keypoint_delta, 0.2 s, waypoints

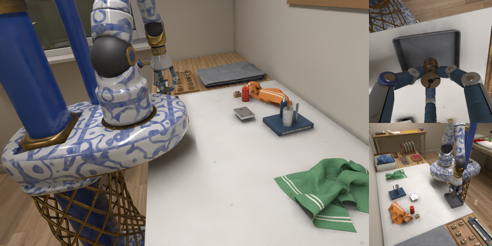R -128 355 949, 1 100 0, 57 0 82, 25, tips 0 -19 147, 17 10 147, -20 11 147. Base. Camera 463, -6 49 87, 99 13 0

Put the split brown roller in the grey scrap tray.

R501514499506500512490500488t500508497i491496496m512492495 B500499500
